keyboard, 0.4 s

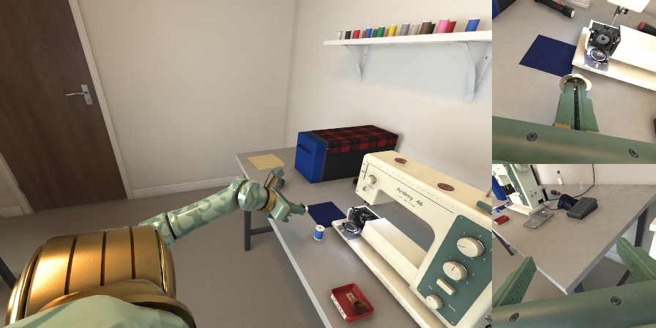R 378 397 -404, 45 26 85, 88 0 -47, 106. L 164 440 544, 81 51 30, 36 -1 -93, 3. Base. Head 63 27. Camera 554, 0 46 89, 100 0 0

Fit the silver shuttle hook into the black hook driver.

L> d91 f9 s13 i4 e5 l6 x3
